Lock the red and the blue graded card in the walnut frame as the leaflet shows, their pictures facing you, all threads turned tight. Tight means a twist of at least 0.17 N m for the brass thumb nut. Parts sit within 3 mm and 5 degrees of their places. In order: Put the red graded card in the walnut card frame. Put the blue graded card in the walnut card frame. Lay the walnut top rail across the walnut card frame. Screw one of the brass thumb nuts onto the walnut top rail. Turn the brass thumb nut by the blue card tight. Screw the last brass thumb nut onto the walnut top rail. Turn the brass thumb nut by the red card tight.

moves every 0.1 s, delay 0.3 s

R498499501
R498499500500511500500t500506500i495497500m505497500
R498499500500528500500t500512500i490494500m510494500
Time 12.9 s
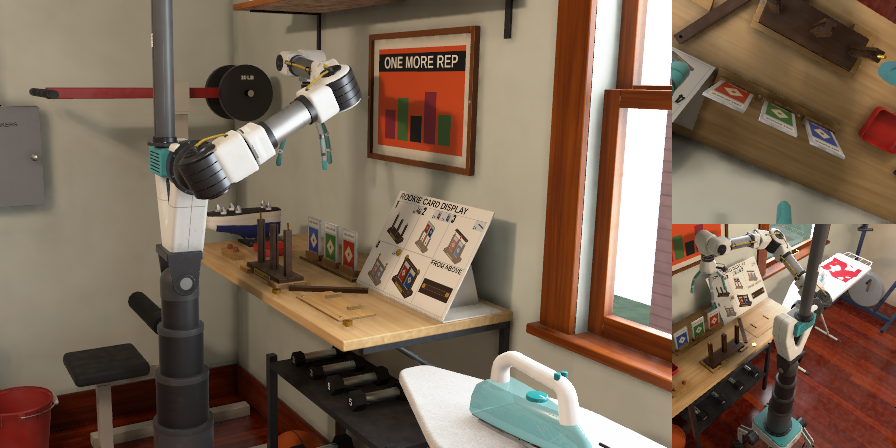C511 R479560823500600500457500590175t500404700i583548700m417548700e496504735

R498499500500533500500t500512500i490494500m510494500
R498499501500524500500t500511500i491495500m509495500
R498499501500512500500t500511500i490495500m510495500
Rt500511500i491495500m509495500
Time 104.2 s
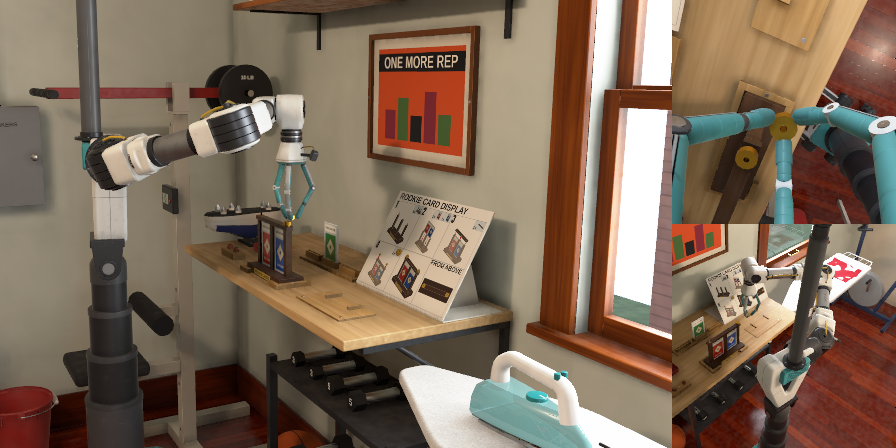C511 R466591779500600499408500461019t500485698i513508699m485508698e438525690

R465494566500472500500e513494556
R465495566500471500500t500509498i487493495m514492495e510494557
R465494566501471500500t500510497i485492494m516491494e508497559
R466495565501472501500t500511497i484492494m517491494e505498560
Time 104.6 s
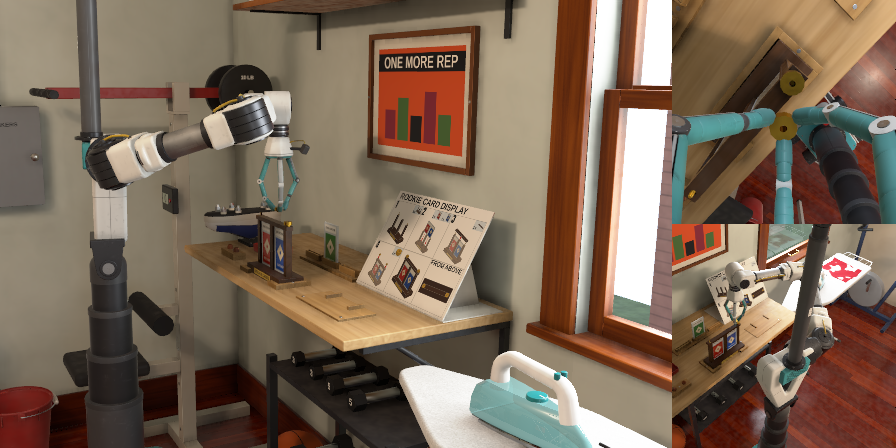C511 R455589800500600499425500434019t500485698i513507698m485508698e444521707

R468495561501474501500m516491494e502499556
R471495554501477500500t500510497i485493494m515491494
R477496542501482500500
R483497530501487500500t500509498i486493495m515492495
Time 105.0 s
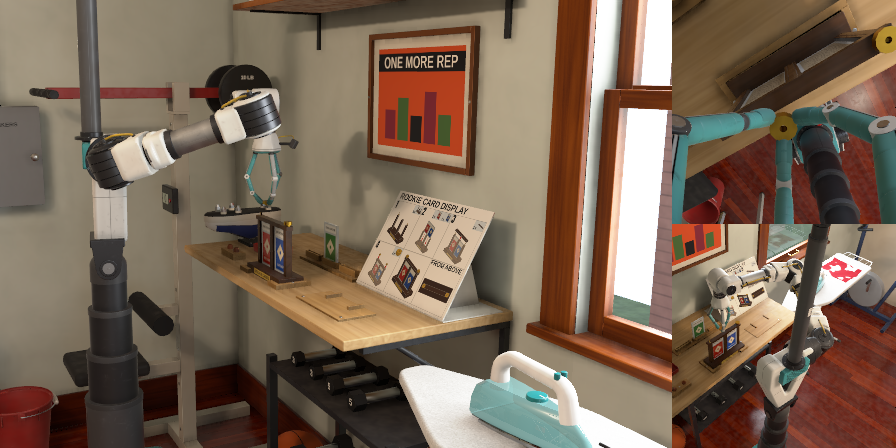C511 R445587821500600500450500414018t500485698i513507698m486508698e447519728

R490498517500492500500
Ri487493495
Rt500508497i488494496m514493495
R498499501501500500500i489494496m513494495
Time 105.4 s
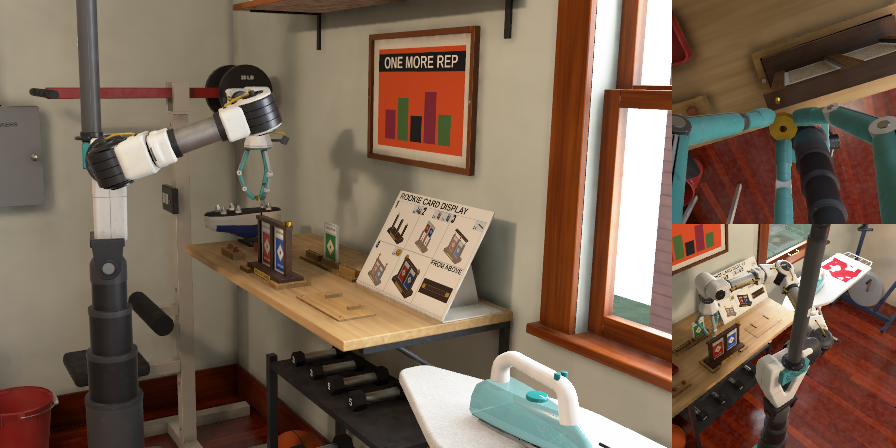C511 R438586834500600500468500405018t500485699i513507698m485508699e447519743

Rt500507498i490495497m512494496
hold
Ri488494496m512493496
R499502501
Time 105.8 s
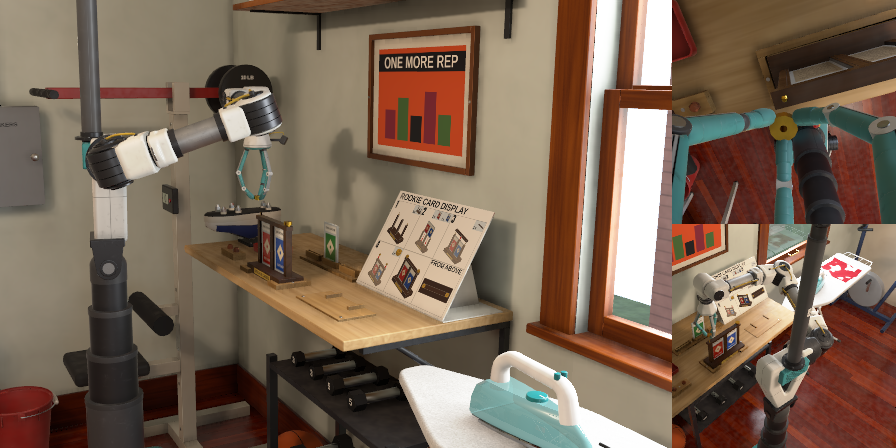C511 R438586835500600500470500405019t500485698i513507699m485509699e447519745

R502509501
R504516502t499506498i490495496m511494496
R505520502
R505519502i491495496m510494496
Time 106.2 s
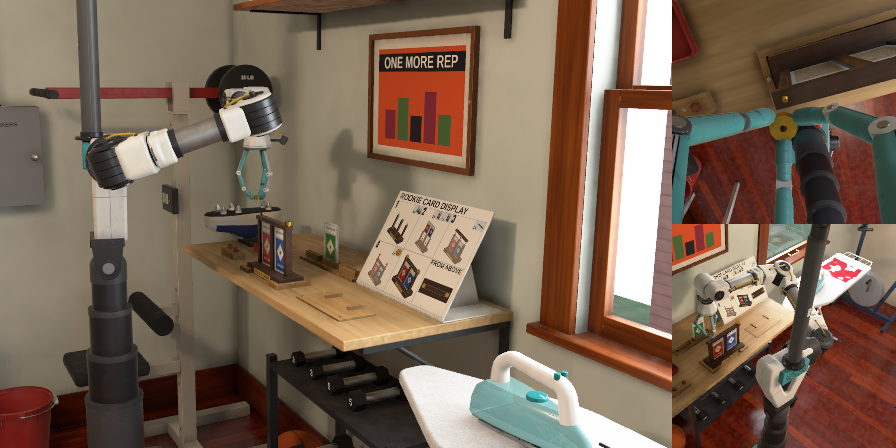C511 R438587836500600501470501405019t500484699i513507699m485508699e447520744

R502517501m511494496e502507500
R500513501i490495496e502506500
R499510501500500499500t499508497i489494496m512494495e501503500
R499507501i488494496m513493495
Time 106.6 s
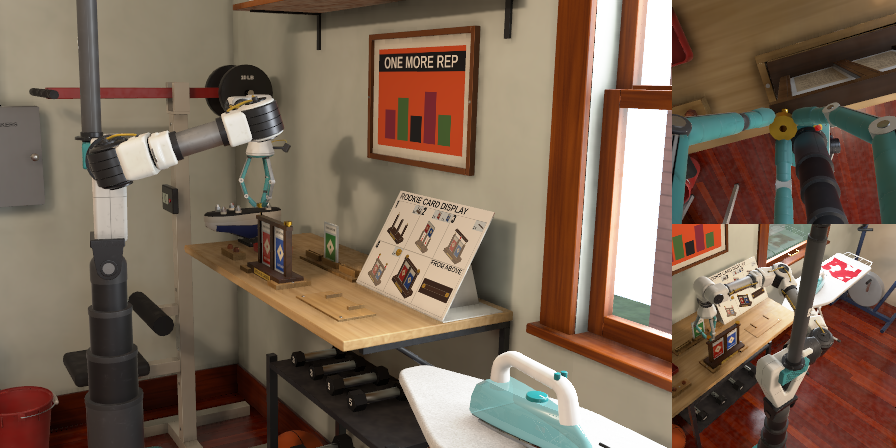C511 R440593836499600500470500405019t500484699i513507698m485508699e448523744

R499507501
R498505500t499509498i486493495m515492495
Rt499510497i484492494m516491494
Rt499510497
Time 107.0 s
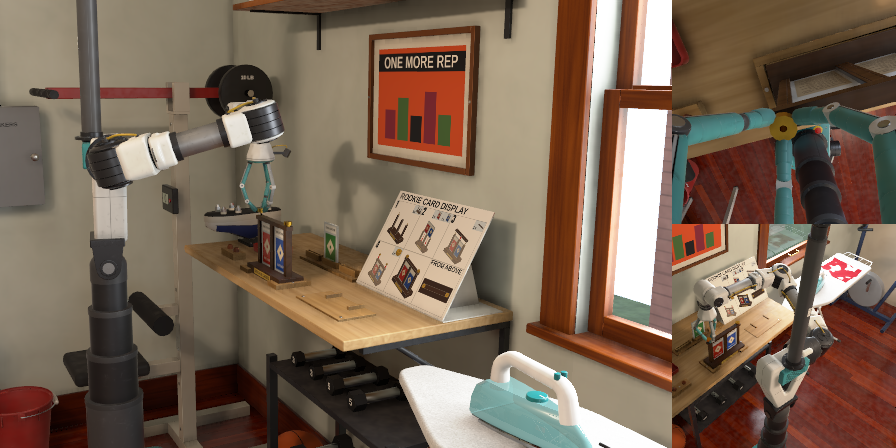C511 R440597836500600500470500405019t500485698i513507698m485508698e448524745

Rt499511497m516490494
Rt499512496i482491493m518489493
Rt499514496i480490492m520488492
R498500501500504500500
R498500501500523500500m519489492
R498500501500545500500t499513495i481491492m518489492e497490500
R498500501500563500500t499512496i481492493m517489493
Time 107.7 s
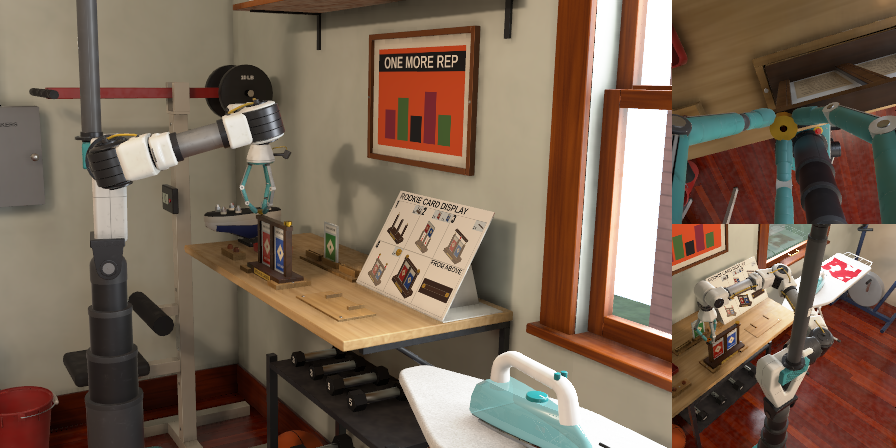C511 R440598836500600500469501405018t500485698i513507698m486508698e449525744

R498500501500571500500t499511496i481493493m516489493e495484500
R498500501500575500500t499512496i480492492m517487492
R499500501500575500500t499513496i479492492m518487492e493481501
R499500502500575500500t499513496i478491492m519487492
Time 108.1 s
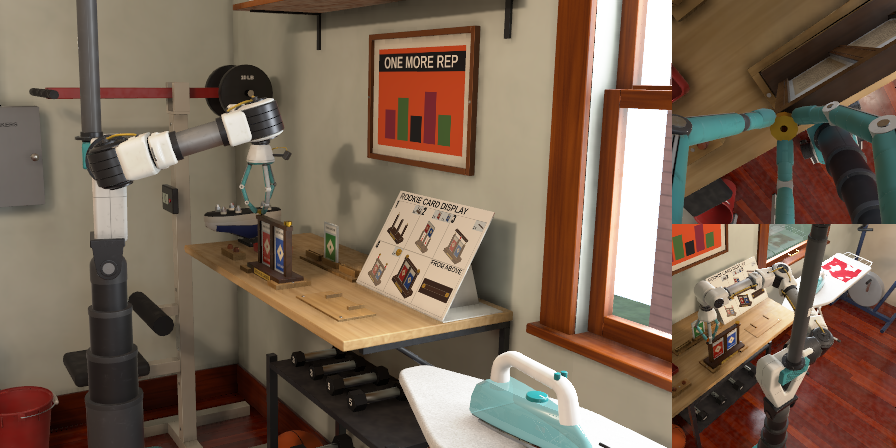C511 R440598836500600500437501423018t500485698i514507698m486509698e448523744

R499500502500575500500e492480501
R499500502500576500500t499513496
R499500502500576500500t499513496i479492492m518487492e491480501
R499500502500576500500e490479501
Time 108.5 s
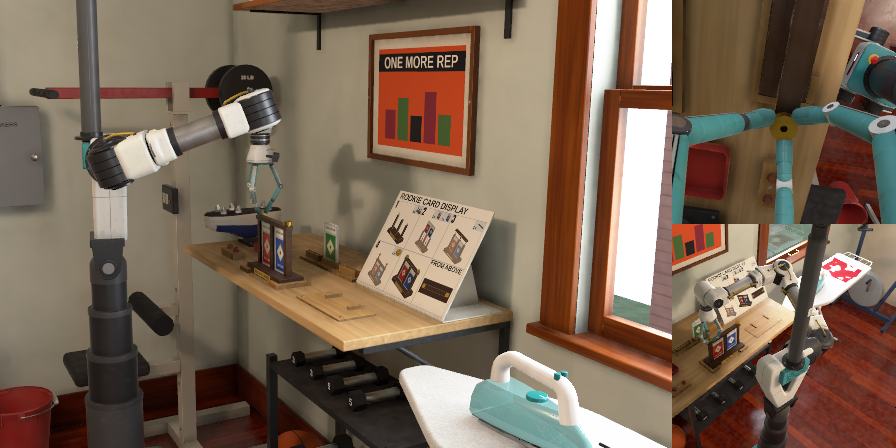C511 R440598836500600500400500494018t500485698i513507698m486509698e446517745

R499500501500576500500
R499500501501576500500e487476503
R500500501500575500500
R500500501500575500500e485475505
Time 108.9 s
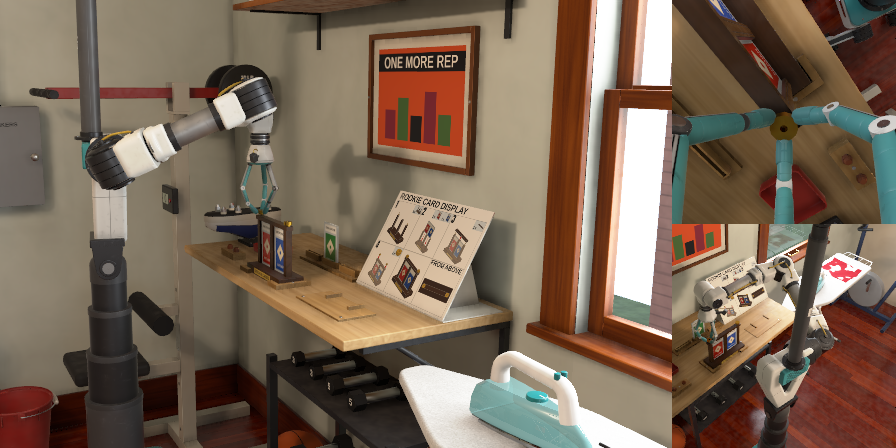C511 R440598836500600500429500570018t500485698i513507698m486508698e443510746

R500500501500575500500
R500500501500576499500e482474507
R499500501500576499500e480474508
R499500500500576500500e477473510
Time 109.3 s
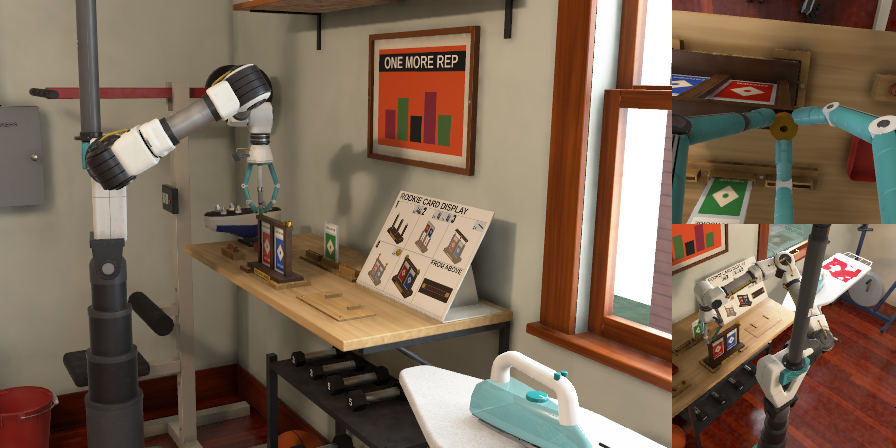C511 R440598836500600500504500600018t500485698i513507698m486508698e439503747

R500500500500575500500
R500500500500575500500e474473513
R500500500500575500500
R499500500500576499500
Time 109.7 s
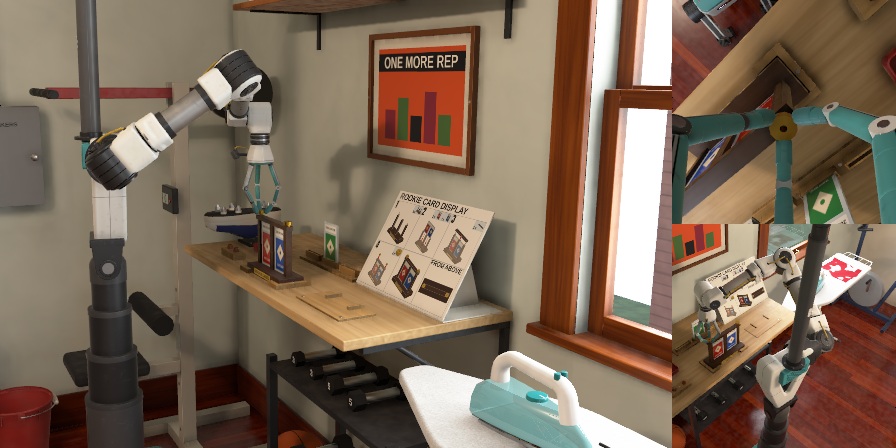C511 R440598836500600500577500564018t500485698i513507698m486508698e432494750

R499500500500576499500e482485511
R499500500500576500500e489491507
R499501500500571500500t500509497i485495495m514491495
R499500500500551500500t500503499i495498498m505497498
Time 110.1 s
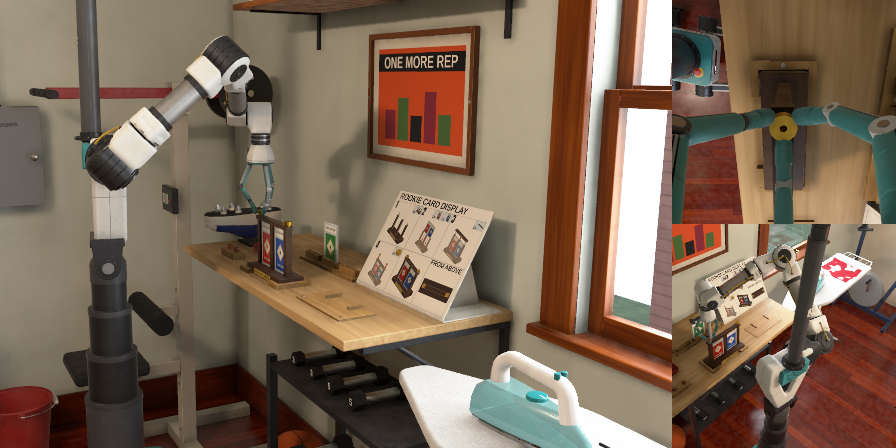C511 R440598836500600500599500486018t500485698i513507698m486508698e424486755

R498500500500525500500t500499500i501500500m499500500
R498500500500490500500t500499500i501501500m499501500
R498500500500461500500t500498500i501501500m498500500
R499500500500441500500t500498500i501501500m498501500e527522485
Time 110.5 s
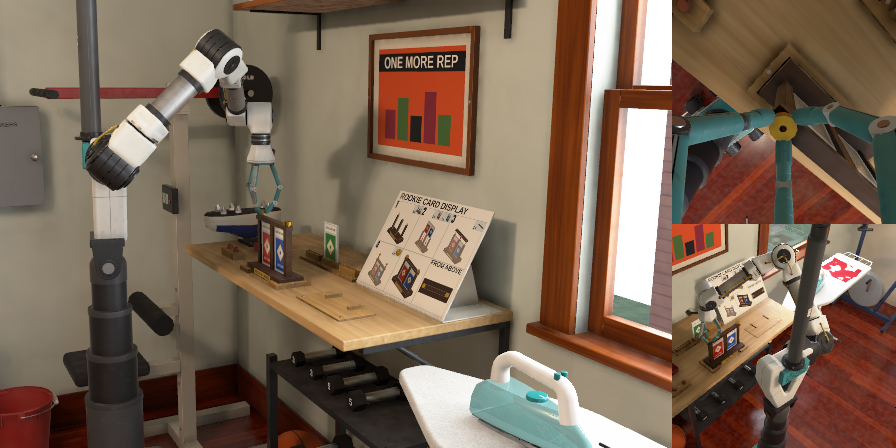C511 R440598836500600500561500421019t500484698i513507698m485508698e419482758

R499499500500433500500t500497500i503502500m497502500
R499499501500431499500m498501500
R498499501500430499500t500497500i503502500m499501500e526527486
R499499501500430500500m499501501
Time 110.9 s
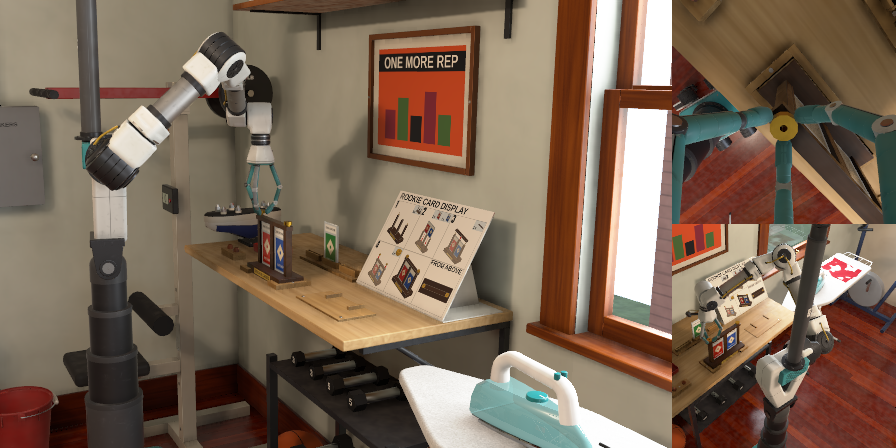C511 R440598836500600500579500439024t500481699i516508699m483509698e424485755

R499499501500430500500t500498501i502501501m498501501e522527490
R499499501500430500500
R499500501500430500500e518525492
R498499501500430500500t500499500i500501500
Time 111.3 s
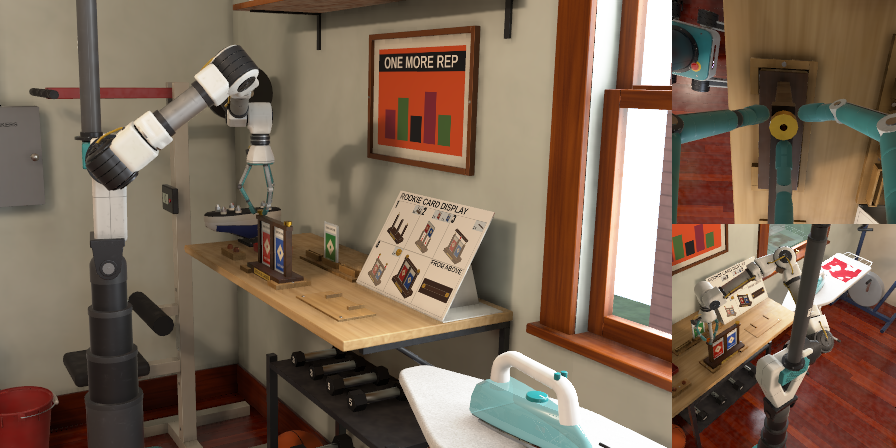C511 R440598836500600500599500512031t500478699i519511699m481511699e432493750

R498499501500429500500
R498499501500429500500e515525495
R499500501500430499500
R499499501500430499500e511521497
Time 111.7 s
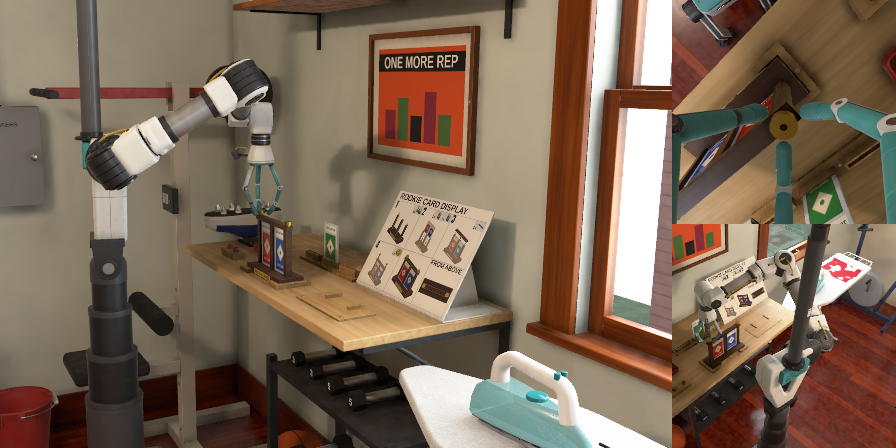C511 R440598836500600500562500578034t500477700i520511700m480511699e438502747

R498499501500430499500
R499499501499429500500e510521497
R499500500499429500500
R499500501499430500500e508519498
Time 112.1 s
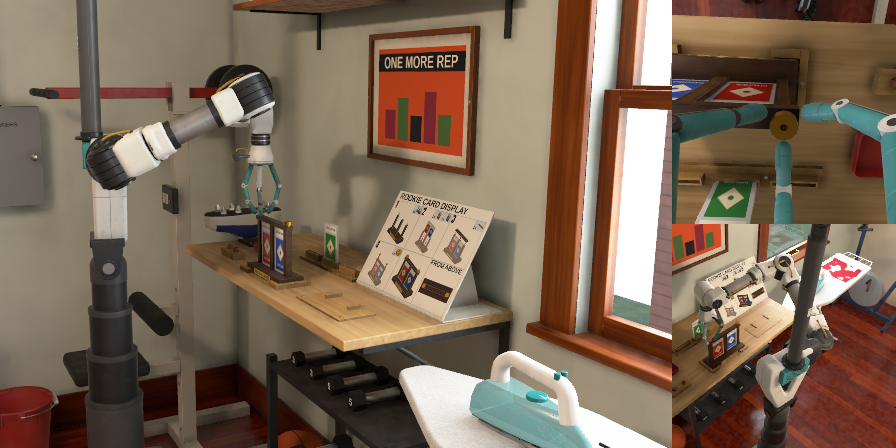C511 R440598836500600500489500599034t500476699i520512700m480511699e442509745

R498499501500430500500
R498499501500430500500e507518498
R498499501500429500500
R499499501500429499500e506517499
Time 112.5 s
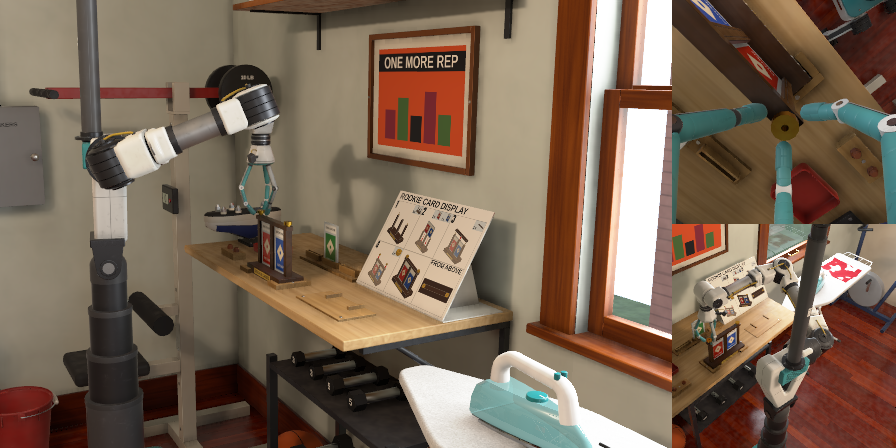C511 R440598836500600500422500563034t500476699i520512700m480511699e445516745

R498499501500430499500
R498499500500430500500e505516498
R498499500500430500500
R499499500500429500500e504515499
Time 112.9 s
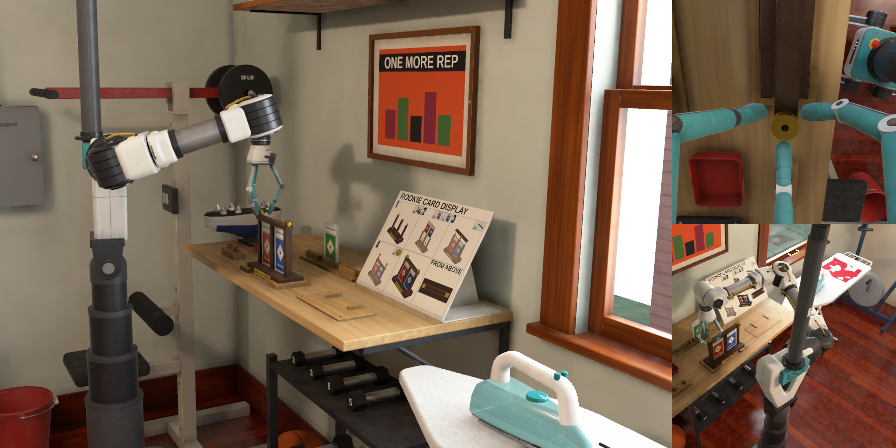C511 R440598836500600500401500490034t500476699i520512700m480511699e448522745

R499500501500429500500
R499499501500429499500
R498499501500433500500e503513500
R498499501500451500500
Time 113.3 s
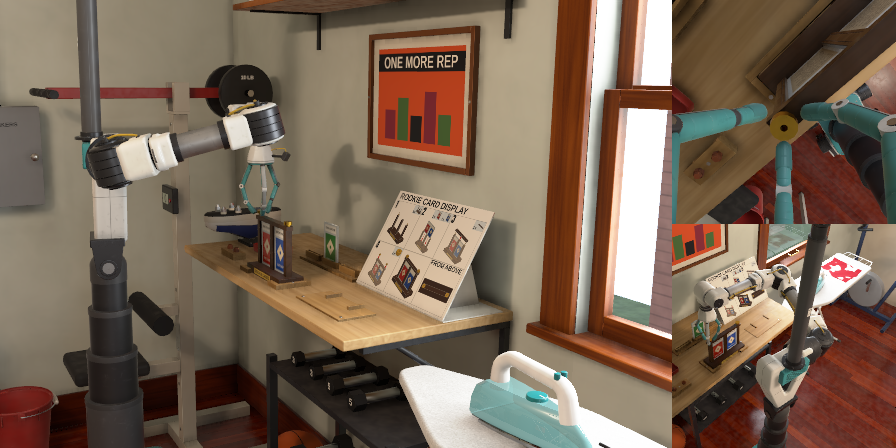C511 R440598836500600500436500423034t500476699i520512700m480511699e449527745

hold
hold
hold
hold
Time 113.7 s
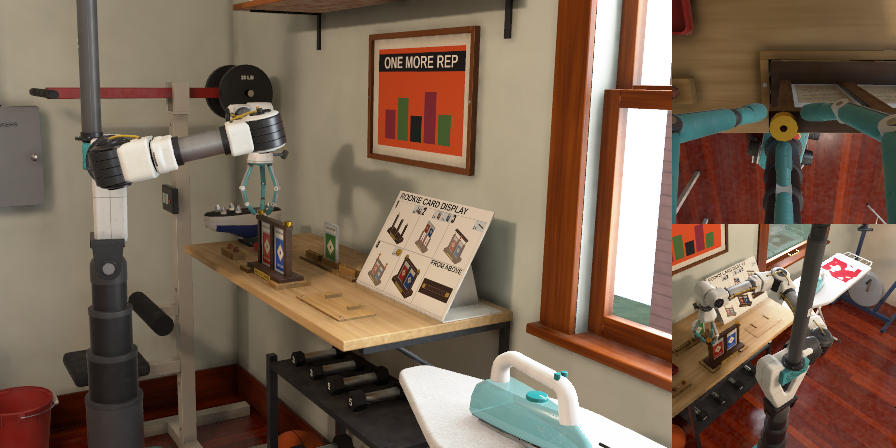C511 R440598836500600500504500400034t500476699i520512700m480511699e450531745

hold
R499498500t500505500i496497500m504498500
R499497500500501499500
R499497500500502499500t500505500i496497500m504498500
Rt500501500
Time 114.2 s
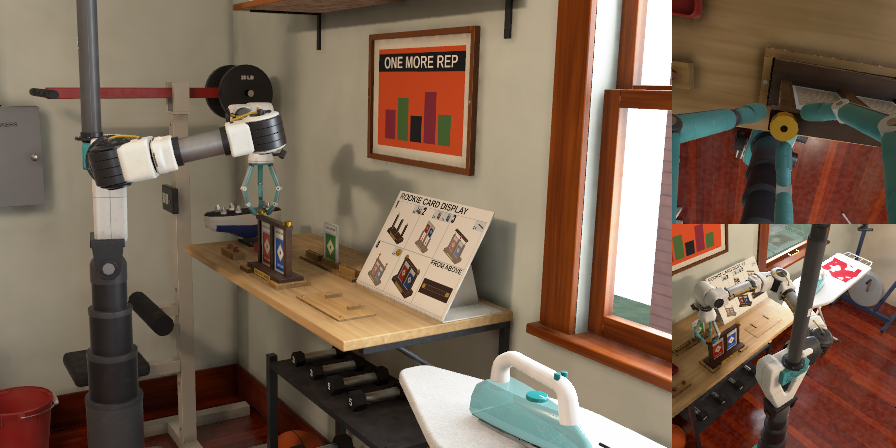C511 R440598836500600500513500401034t500476699i520512700m480511699e450531745

R498499501500502500500t500509497i489494496m511494496
R498499501500506500500t500519493i477487490m523487490
R498499501500523500500t500515495i483490493m518490493
R499499500500544500500i483490493m518489493e498491500
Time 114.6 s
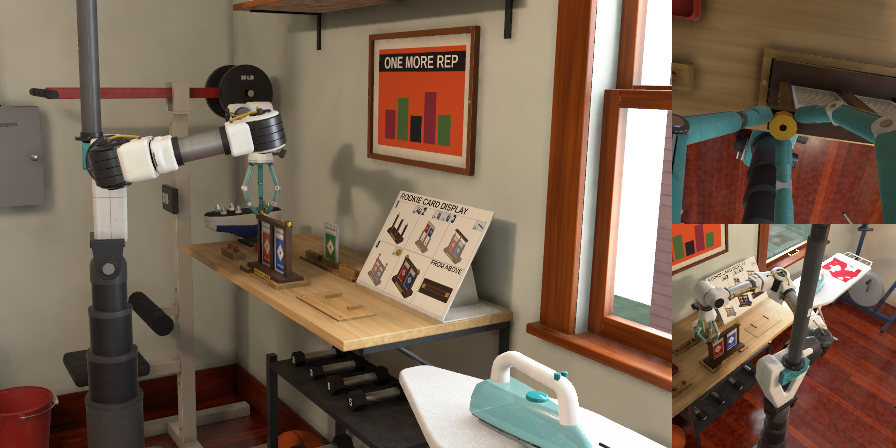C511 R440598836500600500512500401024t500481700i516509699m484509699e450531745

R499499500500559500500t500514496i481490493m519488493
R499499500500567500500i480493493m517486493
R499499500500569500500m516486493e497487498
R498499501500570500500t500513496i482495494m515487493
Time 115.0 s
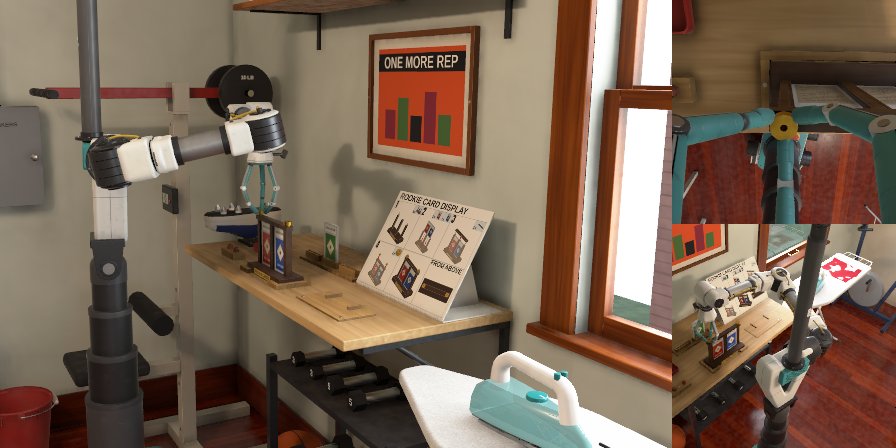C511 R440598836500600500491500400018t500484698i514506698m487510698e450530745

R498499501500571500500e495482499
R498499501500571500500t500511497i484495495m514488494
R498499501500571500500
R499499501500570500500t500510497i484496495m513488494e495485499
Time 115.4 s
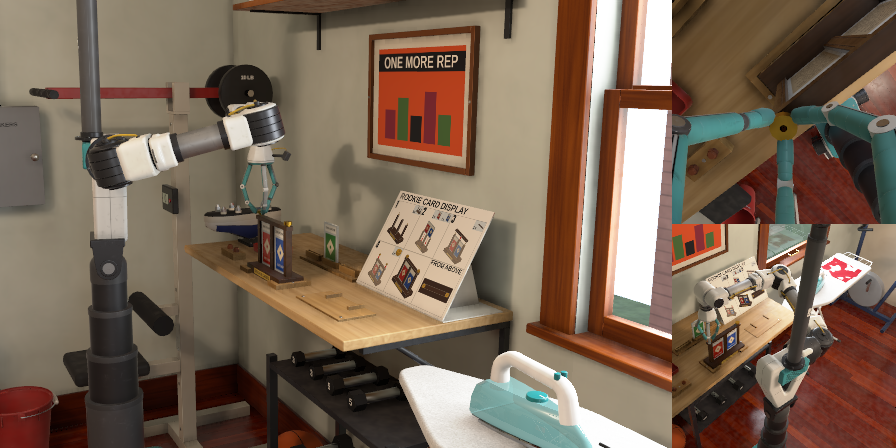C511 R440598836500600500426500433018t500484698i513506698m486509699e449526744

R499499501500570500500
R499499501500570500500i485496495m512488495e493481500
R499499501500571500500
R499499501500571500500t500509497i485496495
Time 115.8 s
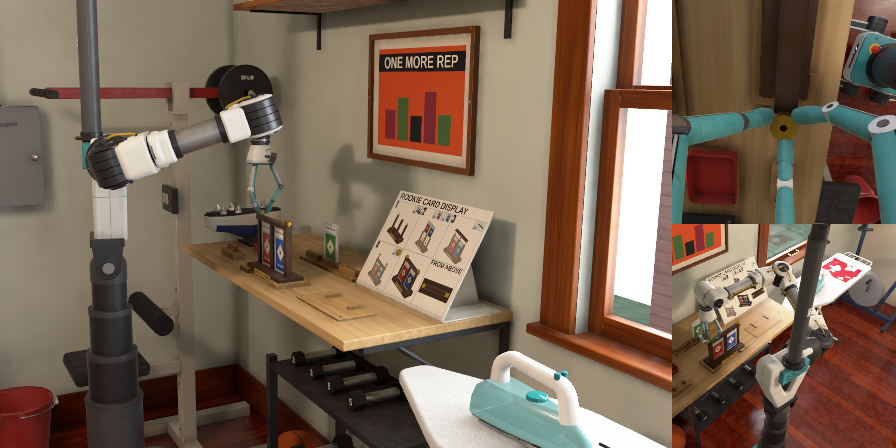C511 R440598836500600500400500504018t500484699i513507699m486509699e447520744

R499499501500571500500i486496495e491480501
R499499501500571500500
R499499501500570500500
R499499501500570500500e489479503
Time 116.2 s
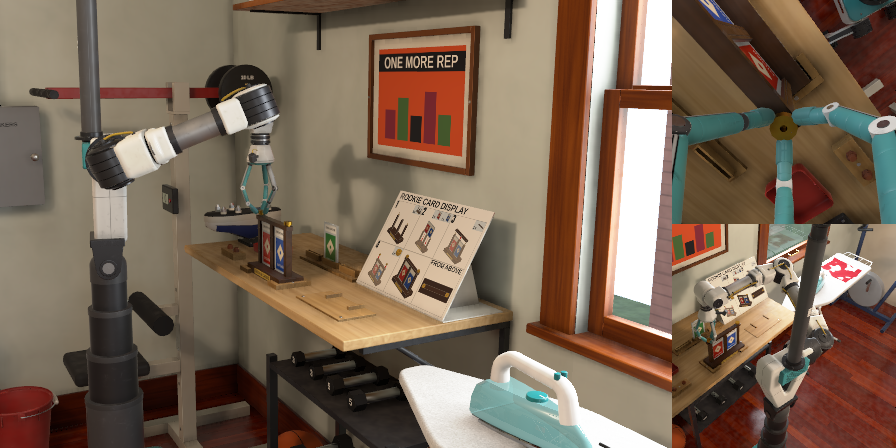C511 R440598836500600500432500573019t500484698i513507699m486509699e445514745

R499499500500570500500
R499499500500571500500t500510497i485495495m515488494e486476504
R499499500500571500500t500512496i482493493m517487492
R499499500500571500500t500514495i480492492m519486491e484476506
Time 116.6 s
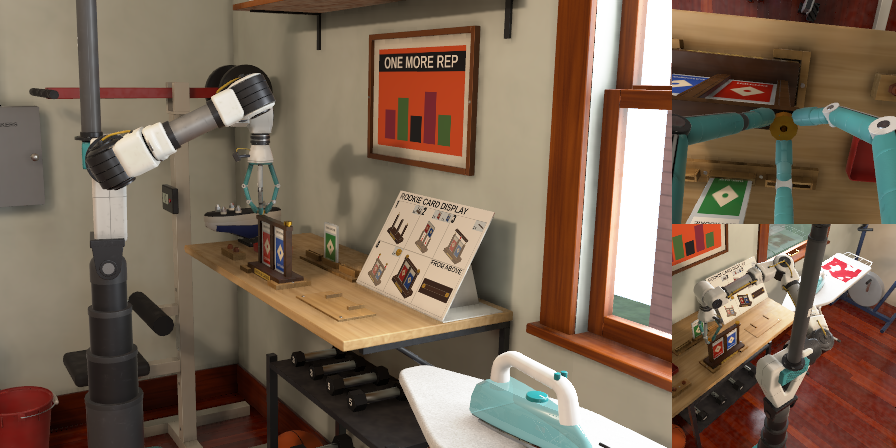C511 R440598836500600500503500600019t500484698i513508698m486508699e442508746

R499499500500571500500i479492492m520485491
R499499500500570500500t500515495e481475509
R499499499500570500500i477492491m520484490
R499499499500570500500
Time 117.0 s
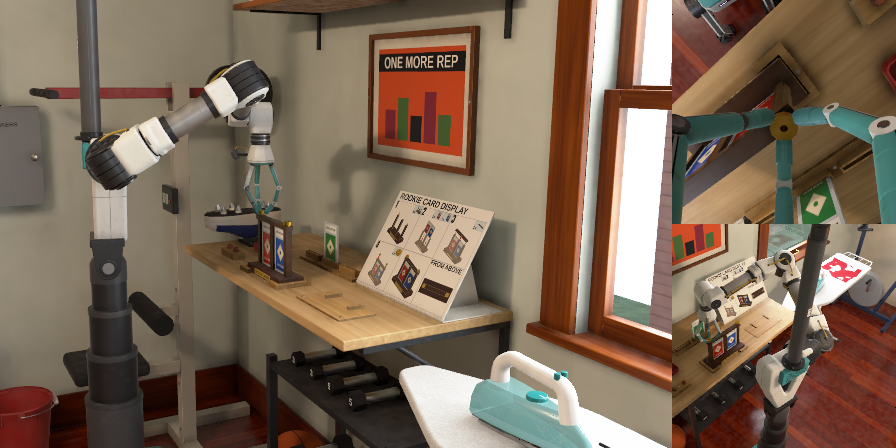C511 R440598836500600500573500569018t500484698i513507698m486508699e437500748

R499499499499571500500e476475513
R499499499499571500500
R499499499499571500500
R499499500500567499500t500512496i484494494m516489493e471477517
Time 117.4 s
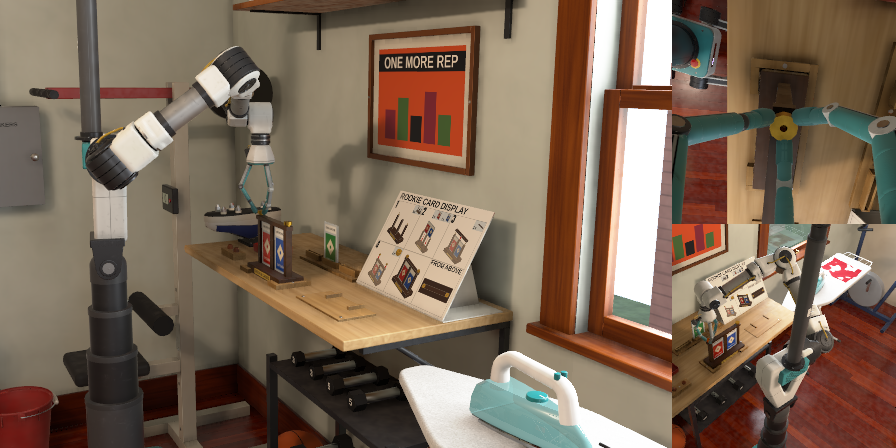C511 R440598836500600501600500498018t500484698i513507698m486508699e431492750

R499499500500548499500t500504499i495498498m506496498
R498499500500523499500t500499500i501500500m500501500
R498499500500488500500t500499500i501501500m499500500
R499499500500460500500t500498500i501501500m498500500e519514489
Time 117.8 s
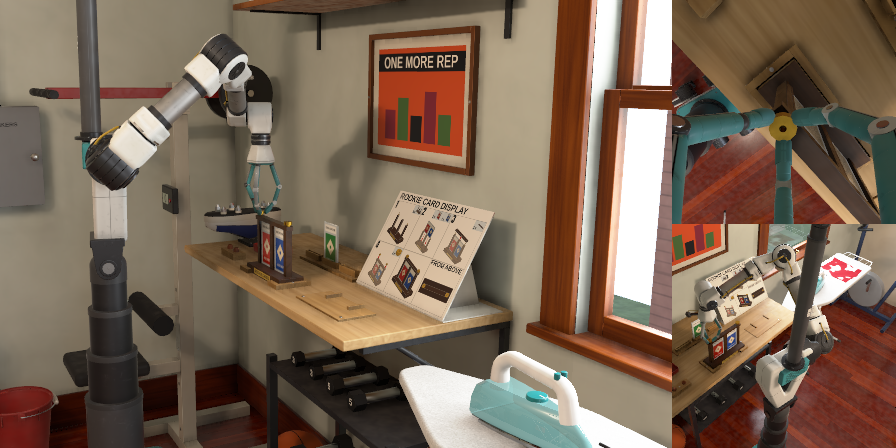C511 R440598836500600500570500428018t500484698i512507698m486508699e422484755

R499499500500441500500t500498500i501502500m498500500
R499499500500433500500t500497500i503502500m497502500e528524485
R498499501500430500500
R498499501500430500500i503502500e526527488
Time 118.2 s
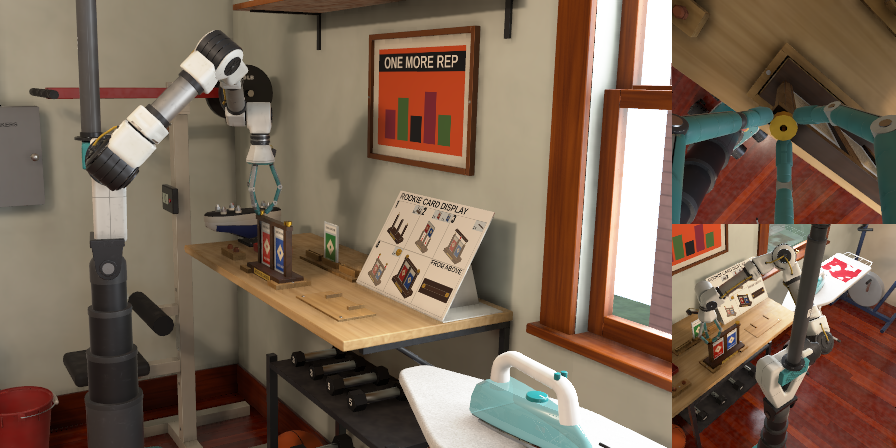C511 R440598836500600500567500425023t500482699i514508699m484509699e422484756

R499499501500430500500t500498500i503502500m499501500
R499499501500430500500t500498501i503502501e522527490
R499500501500429500500
R498500501500429500500m499501501e518526493
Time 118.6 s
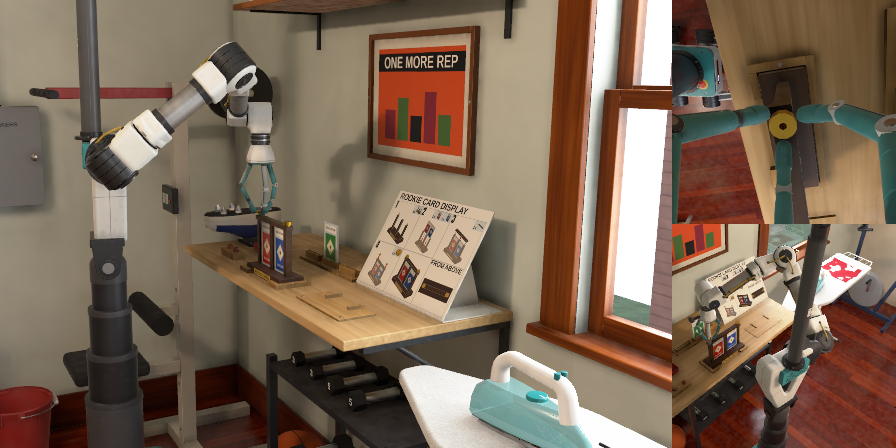C511 R440598836500600500600500491029t500479699i517510699m481511699e430492751

R498500501500429499500
R498499501500429499500m499500500
R499499501500429500500e514524495
R499499501499429500500
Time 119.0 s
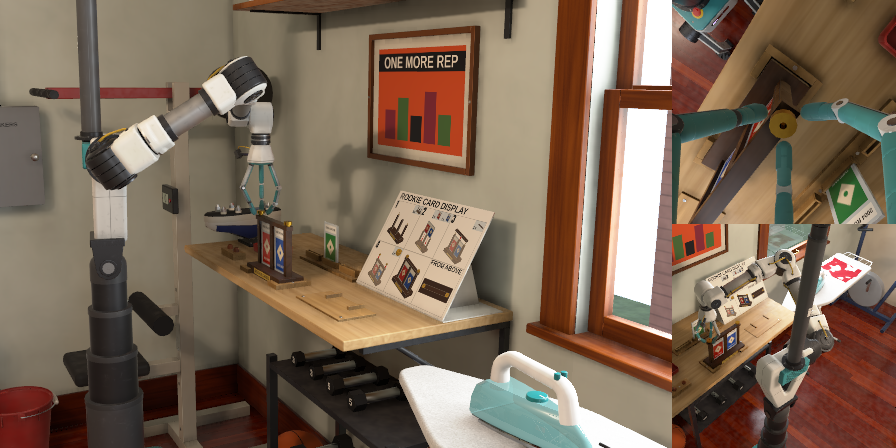C511 R440598836500600500577500564034t500477700i520512700m480512699e437500747

R499499501499429500500
R498499501500429500500e511522497
R499499501500430500500
R499499501500430500500
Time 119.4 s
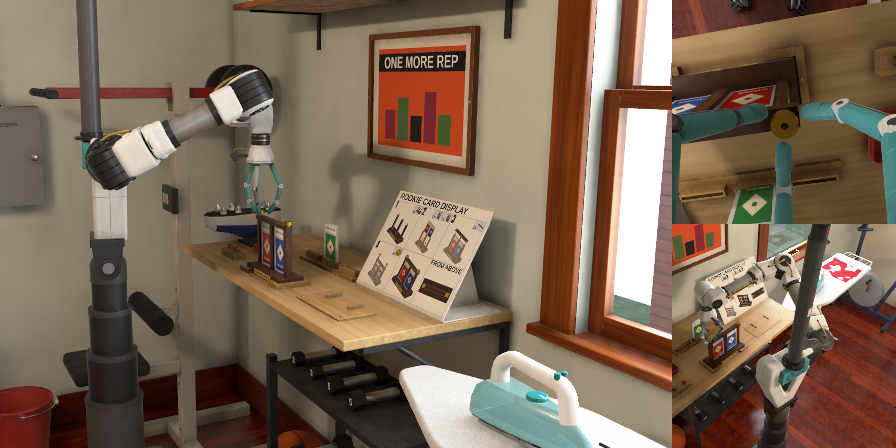C511 R440598836500600500509500600034t500477700i520512700m479512699e442508746

R498500500500429499500e508520498
R498499501500429499500
R498499501500429499500e506516498
R498499501500429500500
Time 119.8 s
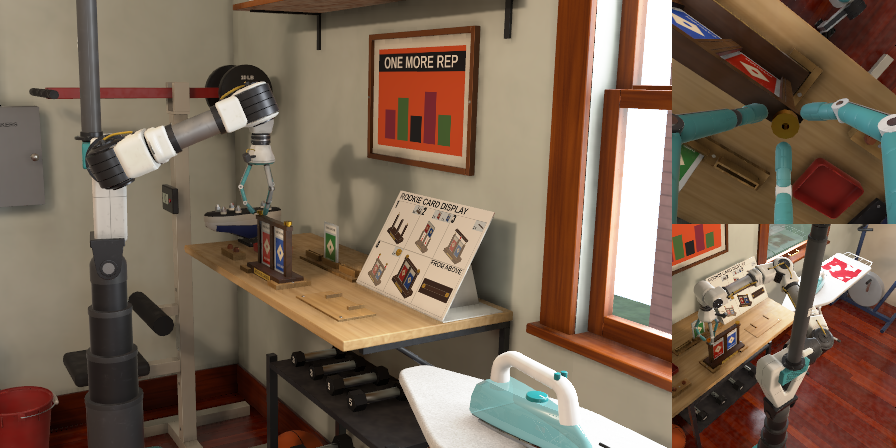C511 R440598836500600500436500577034t500477700i520512700m479512699e445515745

R499499501500429500500
R499500500499429500500e506518499
R499499500500429500500
R498499501500429500500e504514500
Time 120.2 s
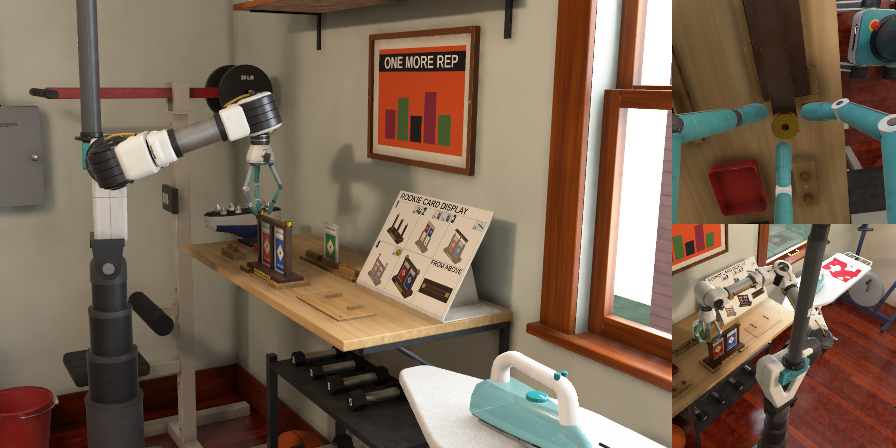C511 R440598836500600500400500509034t500477700i520512700m479512699e447520744

R498499501500429500500
R499499501500429499500
R499499501500429499500e503513501
R498499501500433500500
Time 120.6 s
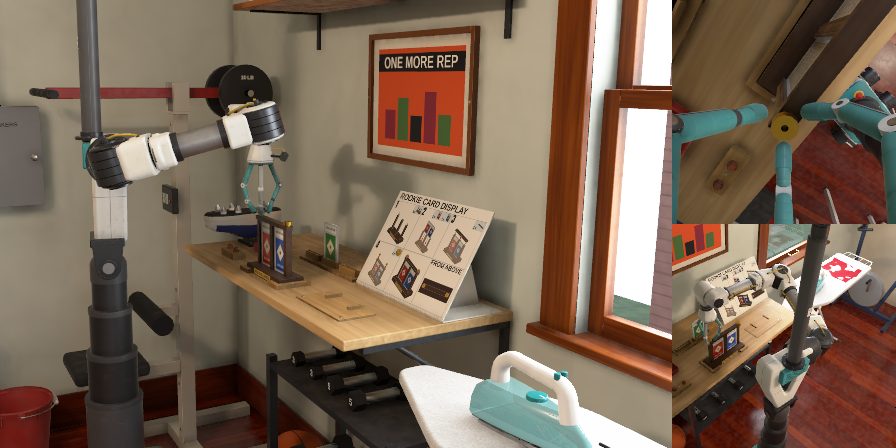C511 R440598836500600500423500436034t500477700i520512700m479512699e449526744

R498499501500451500500
R498499501500472500500
hold
R499499500
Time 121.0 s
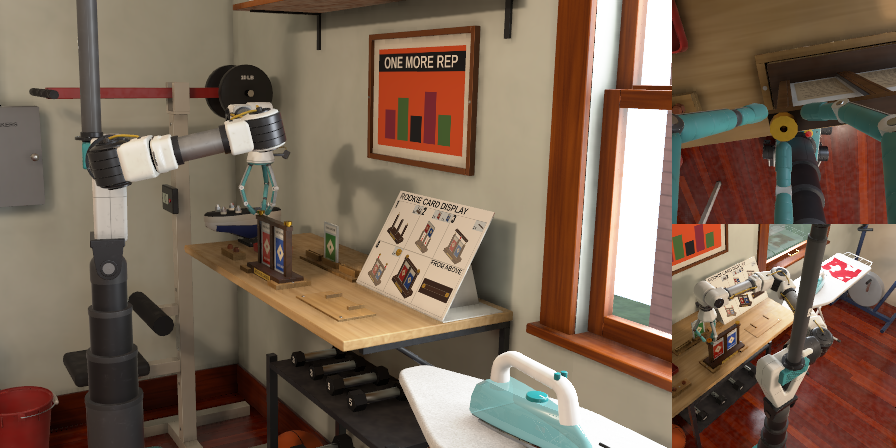C511 R440598836500600500491500400034t500477700i520512700m479512699e450530745

hold
hold
hold
hold
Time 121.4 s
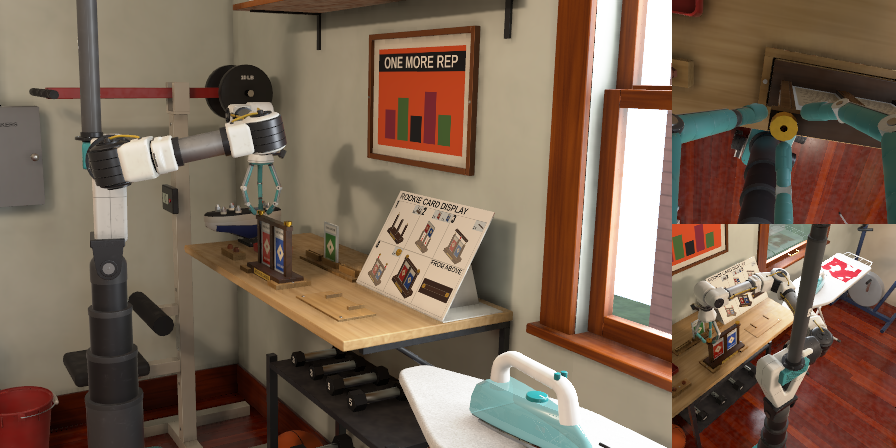C511 R440598836500600500515500401034t500477700i520512700m479512699e450532745

R497499501500501500500t500503500i497498500m502499500
Rt500505500i496497500m504498500
R497499501500502500500t500505500i496497500m504498500
Rt500504500i496498500m504498500
R498499501500502500500t500501500i499500500m501500500
R498499500500506500500t500507498i491495497m508496498
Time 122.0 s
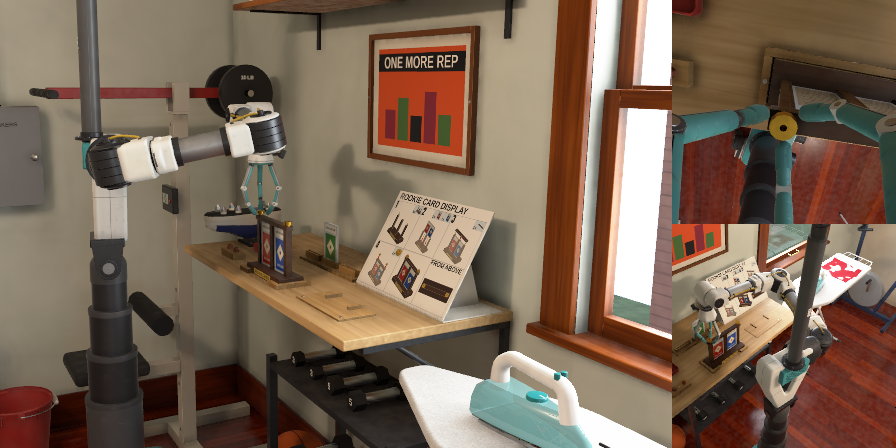C511 R440598836500600500514500401029t500480700i518510700m481511699e450532745

R499499500500524500500t500513496i484491494m515491495
R499499500500544500500t500515495i481489493m518489493e498490499
R499499501500559499500t500513495i483491493m515491494
R499499501500567499500t500511496i485493494m513493495
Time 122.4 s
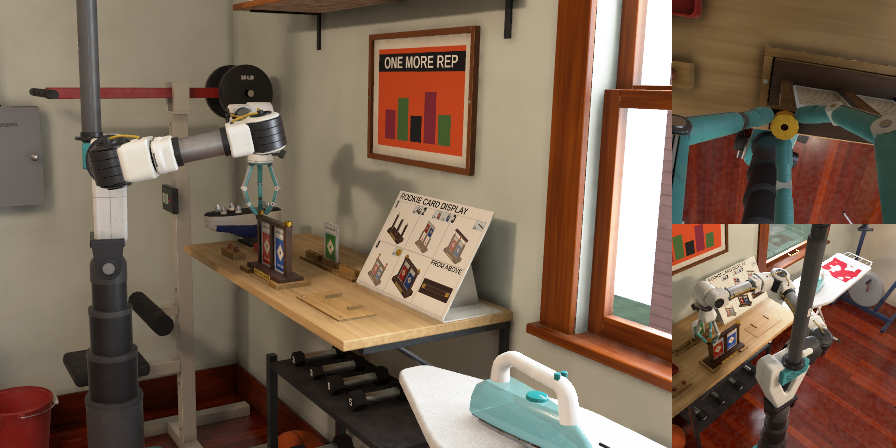C511 R440598836500600500512500401022t500484699i515509699m485509699e450532745

R499499500500569500500t500509497i487494495m511494496e497487498
R499499500500570500500
R499499500500571500500i486493495e496485498
R498499500500571500500m512493495
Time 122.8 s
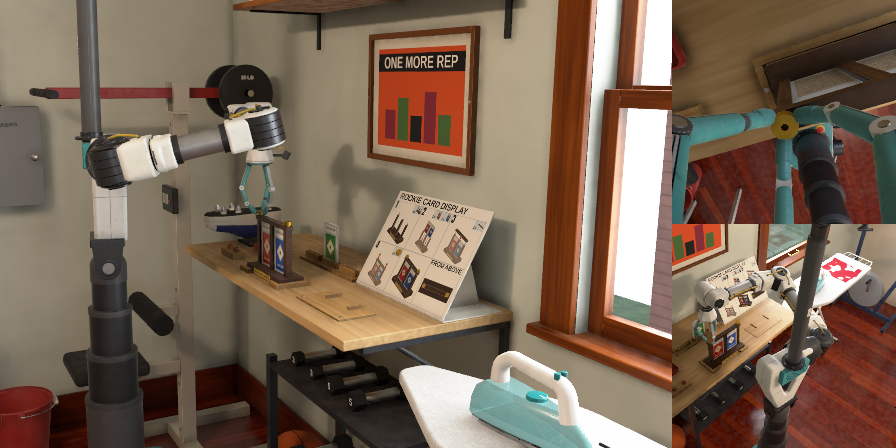C511 R440598836500600500458500409019t500485699i514508699m486508699e449528745

R498499500500571500500e495483499
R498499500500571500500
R498499500500571500500t500510497i485492495m513493495e494482500
R498499501500571500500
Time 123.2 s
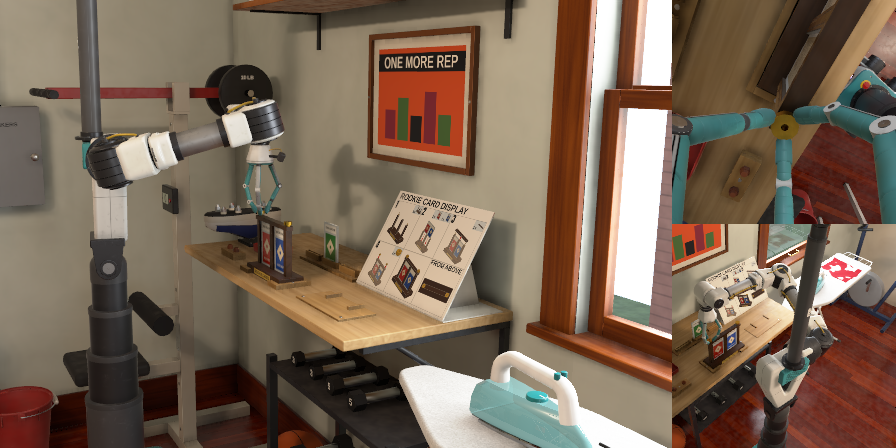C511 R440598836500600500406500465019t500485699i514508699m486508699e448524744

R498499501500571500500t500511497i484492494m514493495e492480501
R498499501500570500500
R498499501500570500500i485492494m513493495
R498499501500571500500t500510497e491481501
